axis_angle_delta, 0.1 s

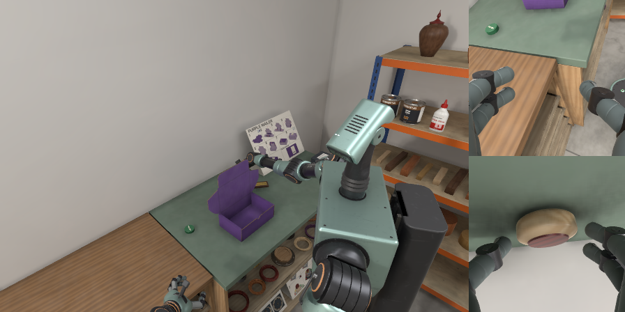R 645 -676 25, 70 -15 -69, 31 94 11, 74, tips 0 -45 146, 12 46 147, -12 45 146. L 506 141 130, 3 -85 -53, -94 15 -30, 66, tips 0 42 146, 12 -40 146, -12 -41 147. Base. Camera 156 662 1008, 27 -81 -51, -95 -30 -4

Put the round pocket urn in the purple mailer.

right position: -0.1 0.0 -0.3; rotation: 0.85 -0.07 -0.52 0.1; gripper: 5.5; thumb: 0.0 0.8 0.0; index: 0.0 -1.2 0.0; middle: 0.0 -1.2 0.0
left position: 0.0 0.0 0.0; gripper: 6.6; thumb: 0.0 0.0 0.0; index: 0.0 0.0 0.0; middle: 0.0 0.0 0.0
base: 0.0 0.0 0.0
